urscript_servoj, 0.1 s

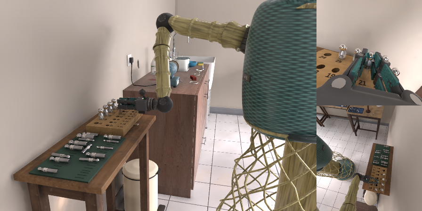R joints 107 45 21 126 -14 98 143, 701 -372 99, 94 -33 -5, -33 -94 0, 20. Torso joints 693. Camera 631 941 510, -9 -95 -31, -100 9 0
servoj([1.8703, 0.7794, 0.3669, 2.1976, -0.2519, 1.7180, 2.5033])
rq_move(210)
set_torso([0.693])

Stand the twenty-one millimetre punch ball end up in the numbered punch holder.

servoj([1.8673, 0.7800, 0.3661, 2.1960, -0.2543, 1.7184, 2.5047])
rq_move(255)
